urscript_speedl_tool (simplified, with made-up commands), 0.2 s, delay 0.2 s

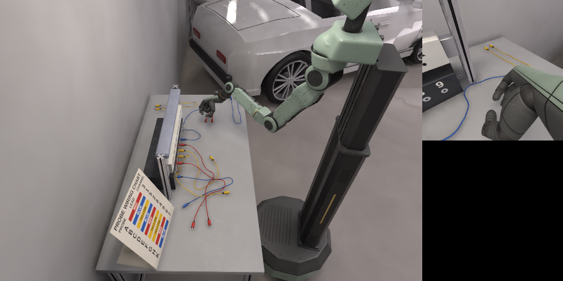R -55 1074 1376, -34 83 -45, -62 16 77, 12, tips 22 34 129, 23 79 131, 8 52 89, -13 49 79. Base. Camera 1977, -1 68 73, 100 1 0

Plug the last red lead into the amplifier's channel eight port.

speedl(in_tool([-0.172, 0.014, -0.062, 0.15, -0.08, -0.71]), a=5)
rq_move(227)
set_thumb([0.000, 0.000, 0.000])
set_index([0.000, 0.000, 0.000])
set_middle([0.000, 0.000, 0.000])
set_ring([0.000, 0.000, 0.000])
set_base([0.000, 0.000, 0.00])
